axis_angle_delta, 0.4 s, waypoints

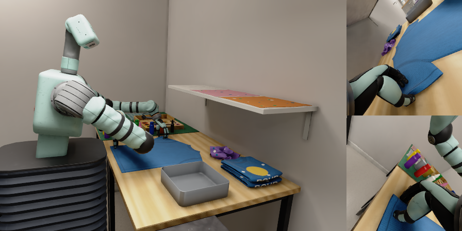R 266 184 793, 0 0 -100, 19 98 0, 27, tips 12 18 104, 18 58 105, 4 58 105. L 566 267 793, 0 -1 -100, -55 83 -1, 28, tips 12 -19 104, 18 -59 105, 4 -59 105. Base. Camera 90 -1040 1242, 38 90 -22, 92 -38 4

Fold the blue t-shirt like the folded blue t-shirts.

right position: 0.0 -0.6 -0.4; rotation: 0.95 -0.28 -0.17 0.4; gripper: 1.6; thumb: 0.1 0.4 0.1; index: 0.0 -0.8 0.0; middle: 0.0 -0.8 0.0
left position: 0.3 -0.4 -0.4; rotation: 0.40 -0.01 0.92 0.9; gripper: 1.3; thumb: 0.0 -0.7 0.0; index: 0.0 0.8 0.1; middle: 0.0 0.8 0.1
base: 0.1 0.0 -0.1
